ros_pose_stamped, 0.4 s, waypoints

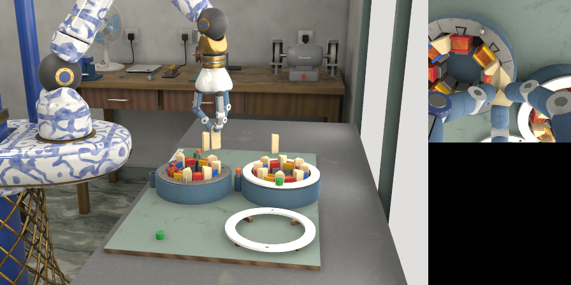R 463 -116 167, 1 0 -100, 97 -23 1, 11, tips 0 -13 146, 12 7 146, -11 7 146. Base. Camera 421 -1359 528, 3 95 -31, 100 -4 -1
pose: {position: {x: 0.4629, y: -0.1161, z: 0.1670}, orientation: {x: 0.783, y: 0.622, z: 0.003, w: 0.004}}
gripper: {position: 0.0107}
thumb: {thumb_x: 0.0000, thumb_y: -0.0128, thumb_z: 0.1461}
index: {index_x: 0.0125, index_y: 0.0073, index_z: 0.1464}
middle: {middle_x: -0.0110, middle_y: 0.0066, middle_z: 0.1460}
base: {forward: 0.0000, left: 0.0000, turn_left: 0.000}

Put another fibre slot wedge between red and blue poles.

pose: {position: {x: 0.3552, y: -0.1434, z: 0.1512}, orientation: {x: 0.769, y: 0.640, z: -0.005, w: 0.002}}
gripper: {position: 0.0000}
thumb: {thumb_x: 0.0000, thumb_y: -0.0028, thumb_z: 0.1410}
index: {index_x: -0.0008, index_y: -0.0015, index_z: 0.1384}
middle: {middle_x: 0.0014, middle_y: -0.0005, middle_z: 0.1388}
base: {forward: 0.0001, left: 0.0000, turn_left: 0.000}
